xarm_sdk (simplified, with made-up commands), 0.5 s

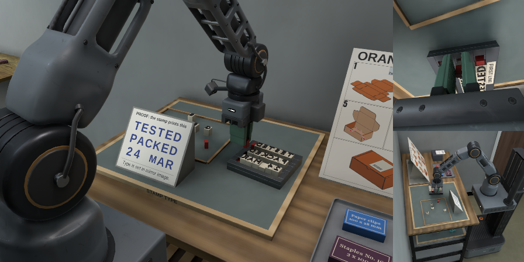R 519 -76 72, 0 0 -100, 100 -9 0, 13. Base. Camera -141 -353 469, 75 45 -47, 52 -86 0
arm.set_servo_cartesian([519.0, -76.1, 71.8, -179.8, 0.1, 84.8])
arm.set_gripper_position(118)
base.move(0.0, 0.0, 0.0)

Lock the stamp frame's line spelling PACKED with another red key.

arm.set_servo_cartesian([520.2, -77.8, 56.3, -179.8, 0.1, 84.8])
arm.set_gripper_position(74)
